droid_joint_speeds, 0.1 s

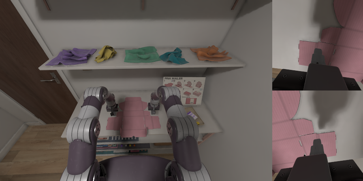R joints -3 58 16 71 0 35 2, 538 -160 68, -1 0 -100, 1 -100 0, 0. L joints 0 54 20 73 0 33 0, 529 192 69, 0 0 -100, 0 -100 0, 0. Torso joints 778. Base. Camera 26 -1 858, 72 -1 -70, -1 -100 0

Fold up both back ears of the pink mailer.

[0.07, 0.61, -0.21, -0.63, 0.00, 0.22, -0.07, 1.00, 0.06, 0.58, -0.19, -0.58, 0.00, 0.19, -0.06, 1.00, 0.001, 0.000, 0.000, 0.00]
